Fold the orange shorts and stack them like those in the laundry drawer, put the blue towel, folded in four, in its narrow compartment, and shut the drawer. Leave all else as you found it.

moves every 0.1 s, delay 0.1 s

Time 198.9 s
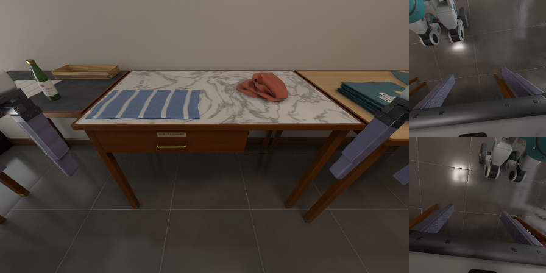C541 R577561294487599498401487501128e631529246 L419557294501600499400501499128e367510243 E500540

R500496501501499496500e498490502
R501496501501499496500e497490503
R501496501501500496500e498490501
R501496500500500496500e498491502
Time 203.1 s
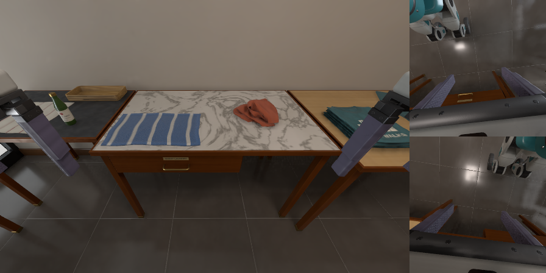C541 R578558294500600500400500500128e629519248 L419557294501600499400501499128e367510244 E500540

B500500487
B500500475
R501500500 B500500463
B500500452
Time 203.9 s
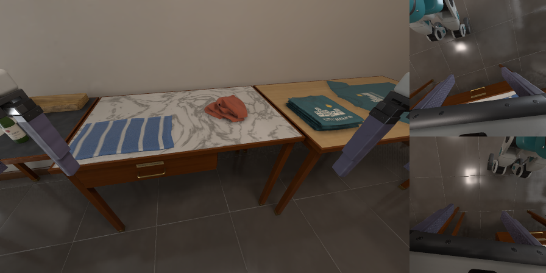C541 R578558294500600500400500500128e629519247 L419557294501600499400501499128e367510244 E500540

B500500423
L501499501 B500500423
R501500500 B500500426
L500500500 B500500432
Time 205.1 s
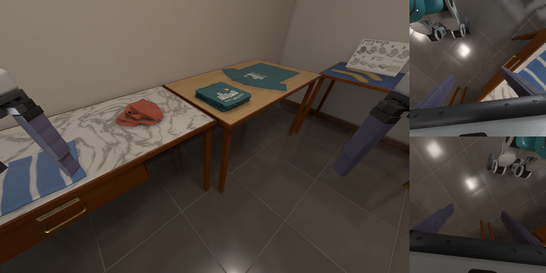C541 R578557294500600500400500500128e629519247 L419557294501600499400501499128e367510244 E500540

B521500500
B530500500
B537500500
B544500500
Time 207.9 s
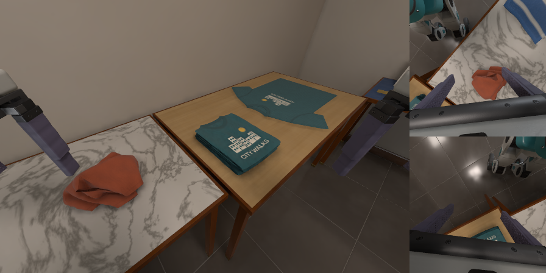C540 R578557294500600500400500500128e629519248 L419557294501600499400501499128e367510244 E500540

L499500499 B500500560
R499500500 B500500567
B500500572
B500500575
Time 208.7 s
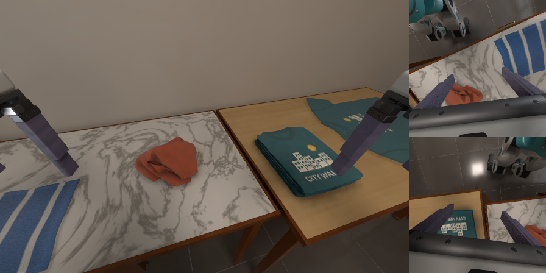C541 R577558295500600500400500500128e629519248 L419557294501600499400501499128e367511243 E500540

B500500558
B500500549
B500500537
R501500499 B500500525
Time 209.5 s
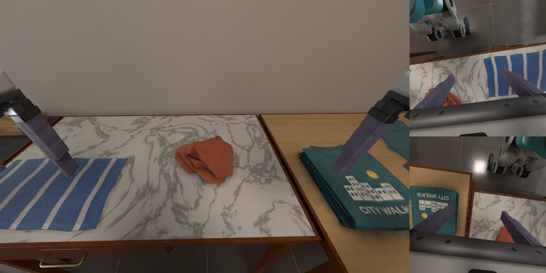C541 R578557294500600500400500500128e629519248 L419557294501600499400501499128e367510244 E500540

hold
hold
E500509
E500528
E500546
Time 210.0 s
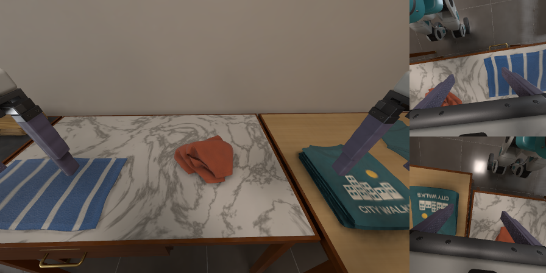C541 R578557294500600500400500500128e629519248 L419557294501600499400501499128e367510244 E500540

E500549
hold
hold
hold
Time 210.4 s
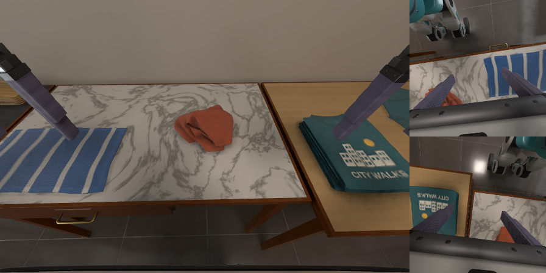C551 R578553297500600500400500500128e629515250 L419553297501600499400501499128e367506246 E500551

hold
hold
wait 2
R494502507
R489505515
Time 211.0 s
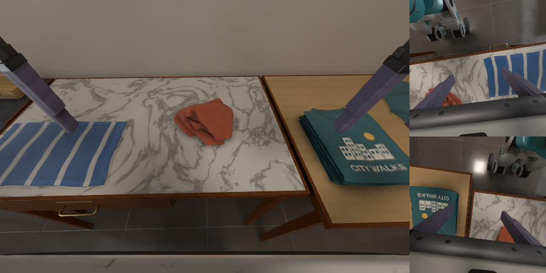C552 R577553297500600500400500500128e629515251 L419553297501600499400501499128e367506247 E500552

R485507521501500500500
R483508523
R481508525
R479509528501500500500
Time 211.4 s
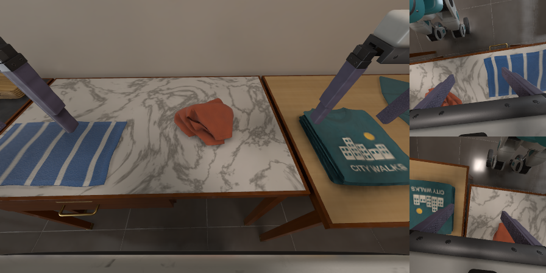C552 R571556306500600500400500500128e625512258 L419553297501600499400501499128e367506247 E500552

R477510531502499500500
R476511533e480492525
R475511534502500501500e479495525
R474510535e476497527
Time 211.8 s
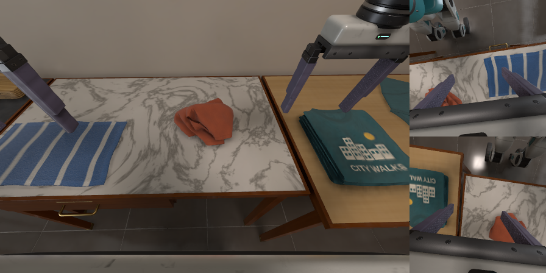C552 R561561320500600502400500499128e617510270 L419553297501600499400501499128e367506247 E500552

R473511536502500500500
R472512537
R472513537502499500500
R473512538503499500500
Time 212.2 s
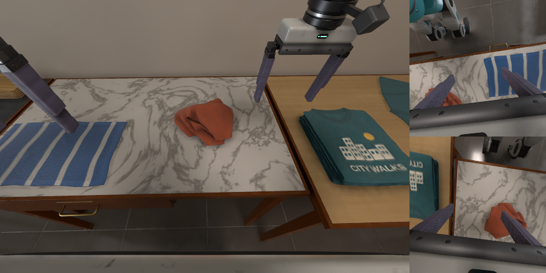C552 R549566336500600503400500499128e605509282 L419553297501600499400501499128e367506247 E500552

R473511537
R473511536502500500500
R474511535502500501500
R476511534502500501500
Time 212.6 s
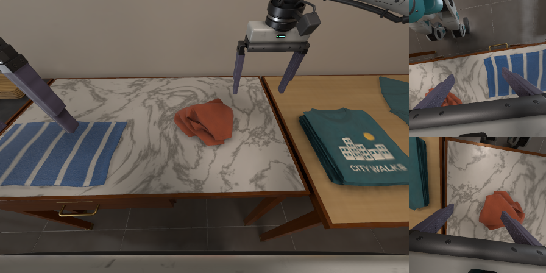C552 R537571352500600505400500498128e590511293 L419553297501600499400501499128e367506247 E500552

R478510531502500500500
R478509529
R480508527502500500500
R482507525
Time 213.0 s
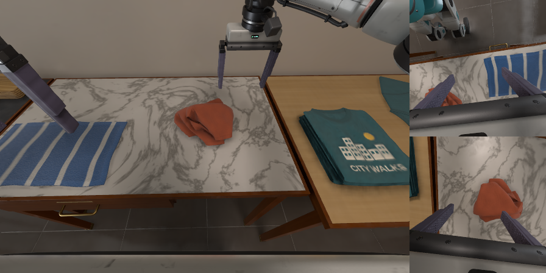C552 R527576365500600506400500498128e573515299 L419553297501600499400501499128e367506247 E500552

R485506522502500500500
R487505518502499500500
R493503511
R498501504501500500500
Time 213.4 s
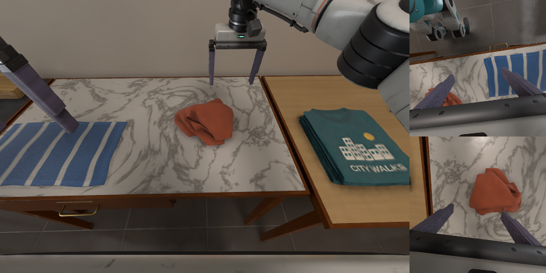C552 R521578373500600508400500497128e556518301 L419553297501600499400501499128e367506247 E500552

hold
hold
hold
hold
R500499500
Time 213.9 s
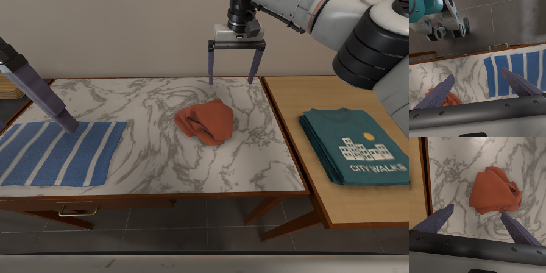C552 R521578374500600509400500498128e555519301 L419553297501600499400501499128e367506247 E500552

hold
hold
hold
R500502498500503500496
R500505496500507500491
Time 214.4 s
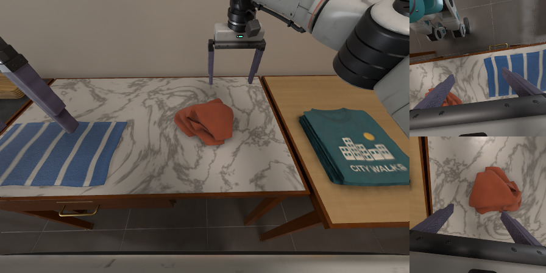C552 R521578374500600509400500498128e555518301 L419553297501600499400501499128e367506247 E500552

R501507495499509501500
R501508495499510501486
R501509495500511501500
R501510494500512500496
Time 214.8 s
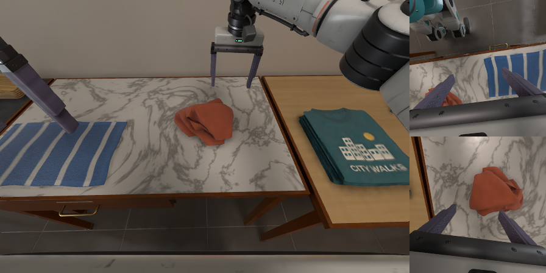C552 R521581372500600508401499510114e558519301 L419553297501600499400501499128e367506247 E500552

R502510494499513500500
R501511493499514501495
R501512493499515501500
R502512493499515501496
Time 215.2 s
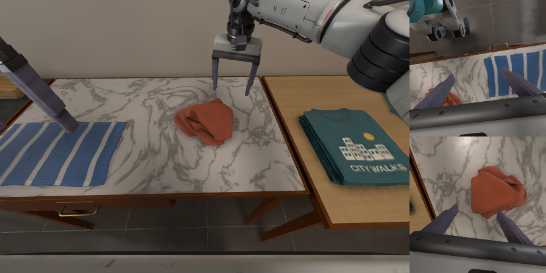C552 R522585369501600507404499530105e562520302 L419553297501600499400501499128e367506247 E500552

R501512492499516501500
R501513492499517501495e507499499
R501513492499517501500e507501499
R501513491499517501496
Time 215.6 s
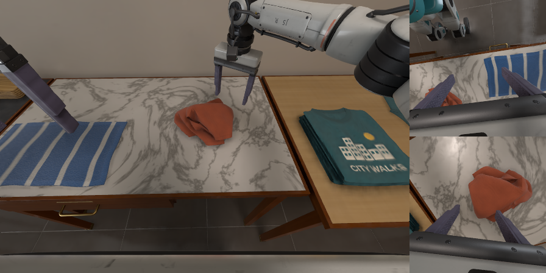C552 R522591366501600506415498552096e565521301 L419553297501600499400501499128e367506247 E500552

R501514491499517501500
R502513492499517500495
R502513491499517500500
R502514491499518501496
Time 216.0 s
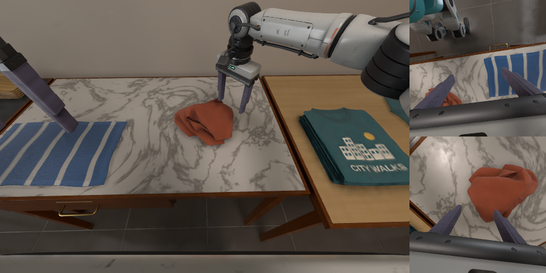C552 R523596362502600504431498572087e568523301 L419552297501600499400501499128e367506247 E500552

R501514492499517501500
R501513492499516501495
R501512492499516501500
R501512492499516501496
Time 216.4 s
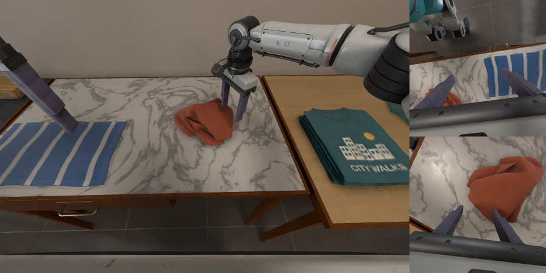C552 R523602359502600502452499588078e571525301 L419553297501600499400501499128e367506247 E500552

R501512493500515501500
R501511493500514501495
R501510493499513501500
R501510494499512500496
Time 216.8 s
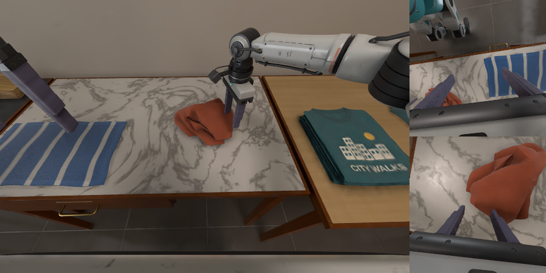C552 R524607355501600502473498596069e574527301 L419553297501600499400501499128e367506247 E500552

R501509494499511500500
R501508495499511500495
R500507496500510501500
R500506496500508501500
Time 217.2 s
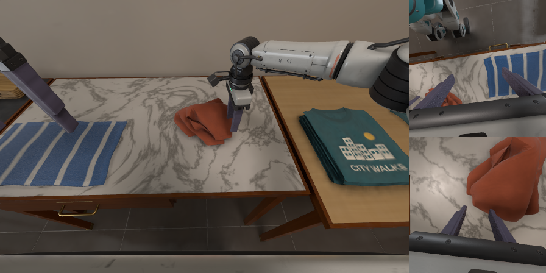C552 R524611353501600500491500600060e576529300 L419553297501600499400501499128e367506247 E500552

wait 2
R500500500
hold
R500501500
R500506500
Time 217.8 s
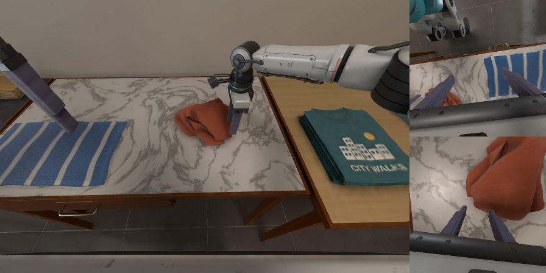C552 R524613352500600500498500600060e577529300 L419553297501600499400501499128e367506247 E500552

R499512501
R499517501
R499520501
R500521501
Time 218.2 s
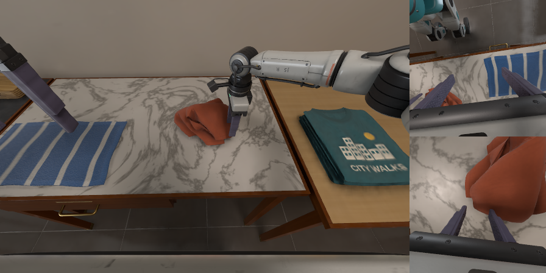C552 R524617352500600500498500600060e576532300 L419553297501600499400501499128e367506247 E500552

R500520501500501499500
R499518501
R499515500500500500500
R500508500
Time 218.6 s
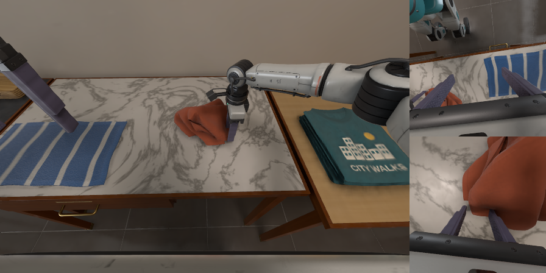C552 R524626353501600500499500600060e573537301 L419553297501600499400501499128e367506247 E500552

hold
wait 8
R500503499
hold
hold
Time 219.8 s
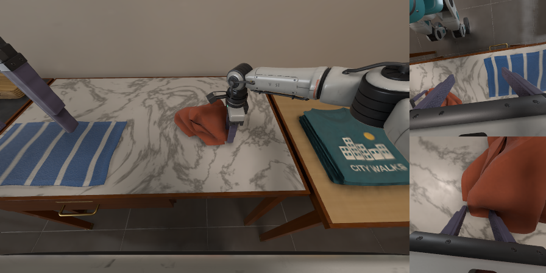C552 R524627353500600501498499600060e573537301 L419553297501600499400501499128e367506247 E500552

hold
hold
hold
R500503499499500500493
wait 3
R500503499499500500490
R500503499499500500490
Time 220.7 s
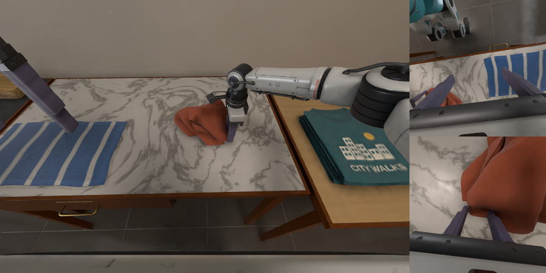C552 R524627353500600501499499600053e573537301 L419553297501600499400501499128e367506247 E500552

R501503499499500500490
R500503498
R500503498499500499494
hold
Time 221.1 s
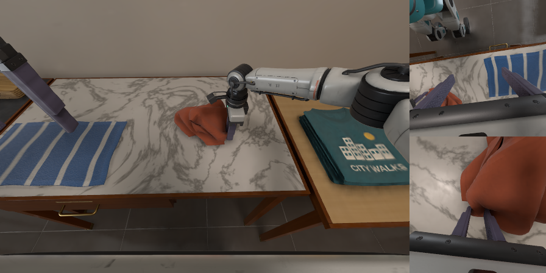C552 R524628353500600501499499600034e573538301 L419553297501600499400501499128e367506247 E500552

R501504498499499500492
hold
R500503498498500500492
hold
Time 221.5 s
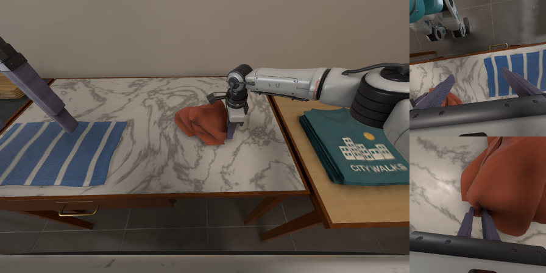C552 R524628353500600501498499600021e573538301 L419553297501600499400501499128e367506247 E500552

R500503498499500500495
hold
hold
hold
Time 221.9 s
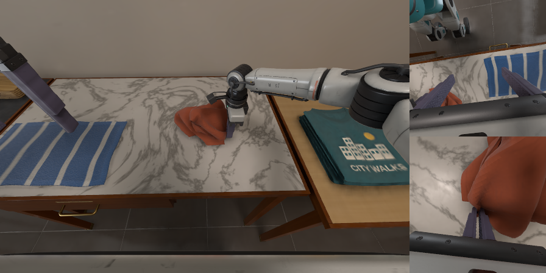C552 R524628353500600501498499600007e573538301 L419553297501600499400501499128e367506247 E500552

hold
R501504498
hold
hold
hold
hold
hold
hold
hold
hold
hold
hold
R500503498
hold
hold
R501504498
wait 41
R501502499
R503494499499500499500
R505484499
R506478500499500500495
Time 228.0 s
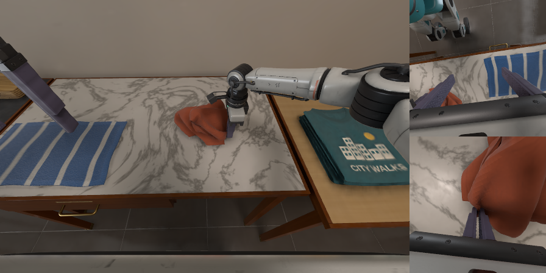C552 R524627353500600500498500600007e574537301 L419553297501600499400501499128e367506247 E500552

R506476500
R506476500
R506476501
R506477501
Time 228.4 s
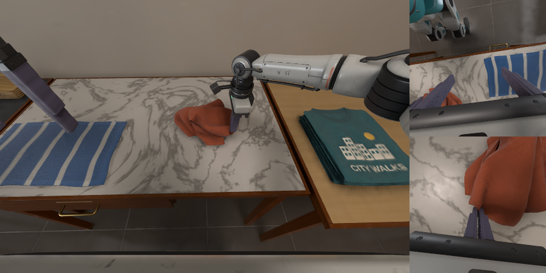C552 R527617353500600500498500600004e577532300 L419552297501600499400501499128e367506247 E500552

R506477500
R509477500
R513477500
R514477500
